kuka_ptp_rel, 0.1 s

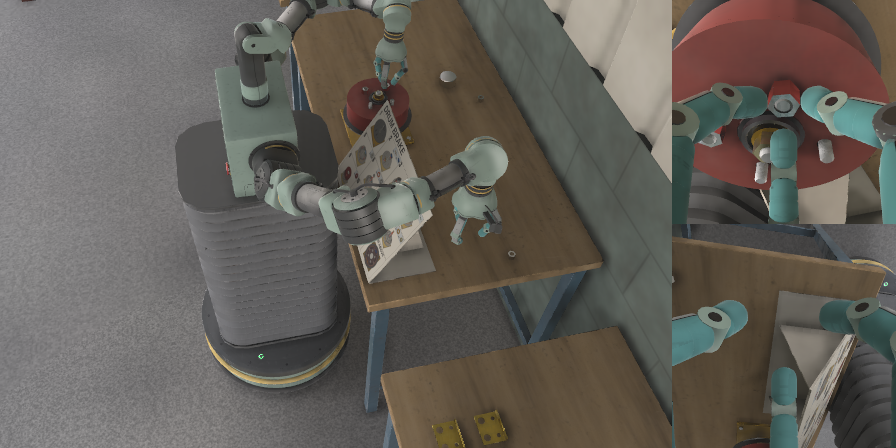R joints 153 54 -145 90 -94 112 5, 443 -429 323, 1 1 -100, -93 36 0, 50, tips 0 -33 147, 28 16 147, -28 17 146. L joints 97 56 -90 106 -115 115 11, 450 289 159, -9 -10 -99, 100 -2 -9, 24, tips 0 21 147, 18 -10 146, -17 -10 146. Torso joints 336. Base. Camera -30 -1243 1518, 12 59 -80, 98 -20 0

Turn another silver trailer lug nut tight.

R: GRIP(50.3)
L: PTP_REL {A1 -0.71, A2 -0.13, A3 0.97, A4 -0.04, A5 -0.69, A6 0.79, A7 11.61}
L: GRIP(24.3)
